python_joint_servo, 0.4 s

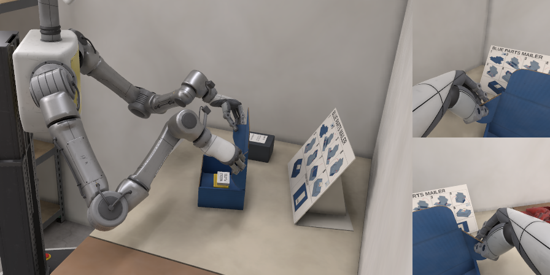R joints 20 38 -21 127 8 -89 102, 639 -288 970, 50 41 -77, 63 -77 0, 1, tips 17 39 134, 24 57 135, 6 55 135, -11 53 130. L joints 42 19 -41 107 9 -81 98, 704 -5 971, 27 -58 -77, -90 -43 0, 0, tips 16 -38 134, 29 -55 134, 8 -54 135, -11 -52 130. Torso joints 715. Base. Camera 289 -1605 1696, 16 89 -43, 99 -16 5
right.servo_j([0.348, 0.660, -0.359, 2.215, 0.141, -1.554, 1.789])
right.gripper.move(0.001)
right.move_thumb(0.017, 0.039, 0.134)
right.move_index(0.024, 0.057, 0.135)
right.move_middle(0.006, 0.055, 0.135)
right.move_ring(-0.011, 0.053, 0.130)
left.servo_j([0.730, 0.325, -0.709, 1.862, 0.163, -1.417, 1.711])
left.gripper.move(0.000)
left.move_thumb(0.016, -0.038, 0.134)
left.move_index(0.029, -0.055, 0.134)
left.move_middle(0.008, -0.054, 0.135)
left.move_ring(-0.011, -0.052, 0.130)
torso.move(0.715)
base.move(0.000, 0.000, 0.000)

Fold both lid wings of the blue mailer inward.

right.servo_j([0.348, 0.660, -0.359, 2.215, 0.141, -1.554, 1.790])
right.gripper.move(0.009)
right.move_thumb(0.016, 0.034, 0.133)
right.move_index(0.024, 0.064, 0.135)
right.move_middle(0.006, 0.063, 0.135)
right.move_ring(-0.011, 0.062, 0.130)
left.servo_j([0.729, 0.324, -0.709, 1.862, 0.162, -1.415, 1.712])
left.gripper.move(0.010)
left.move_thumb(0.016, -0.033, 0.134)
left.move_index(0.030, -0.064, 0.134)
left.move_middle(0.008, -0.064, 0.135)
left.move_ring(-0.011, -0.060, 0.130)
